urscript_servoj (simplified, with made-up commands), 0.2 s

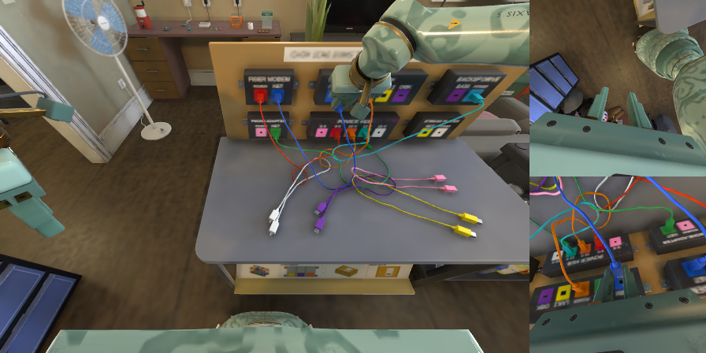R joints 124 40 -113 101 -123 75 -136, 610 -200 216, 56 0 -83, 0 100 0, 16. L joints 145 75 -113 140 -110 135 -21, 272 317 233, -17 12 -98, -58 -81 0, 34. Torso joints 307. Base. Head 0 51. Camera 155 0 477, 63 0 -78, 0 -100 0
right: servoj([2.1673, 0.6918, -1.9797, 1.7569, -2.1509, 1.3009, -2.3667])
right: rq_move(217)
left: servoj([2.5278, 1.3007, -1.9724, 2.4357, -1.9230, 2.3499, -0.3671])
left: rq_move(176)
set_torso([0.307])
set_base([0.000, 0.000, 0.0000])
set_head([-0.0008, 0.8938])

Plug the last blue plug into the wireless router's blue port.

right: servoj([2.1510, 0.6757, -1.9771, 1.7124, -2.1453, 1.2845, -2.3821])
right: rq_move(255)
left: servoj([2.5278, 1.3017, -1.9725, 2.4355, -1.9227, 2.3499, -0.3676])
set_base([0.000, 0.000, 0.0001])
set_head([0.0008, 0.8933])
